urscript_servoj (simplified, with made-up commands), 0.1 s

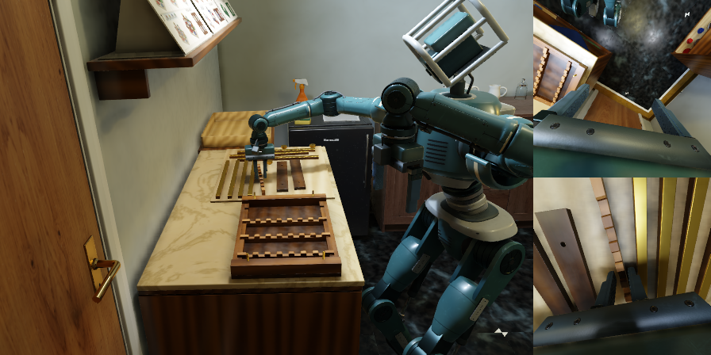R joints 74 75 -82 76 88 -82 105, 447 -537 36, 0 0 -100, 97 -24 0, 22. L joints 122 57 -94 102 -68 108 -132, 410 281 300, -1 0 -100, 0 100 0, 110. Torso joints 376. Base. Camera 916 992 708, -28 -88 -39, -94 32 -4
right: servoj([1.2972, 1.3004, -1.4312, 1.3234, 1.5278, -1.4298, 1.8375])
right: rq_move(204)
left: servoj([2.1253, 0.9957, -1.6445, 1.7817, -1.1811, 1.8912, -2.3047])
left: rq_move(0)
set_torso([0.376])
set_base([0.000, 0.000, 0.0000])

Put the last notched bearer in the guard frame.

right: servoj([1.2697, 1.2941, -1.4361, 1.3146, 1.5289, -1.3951, 1.8350])
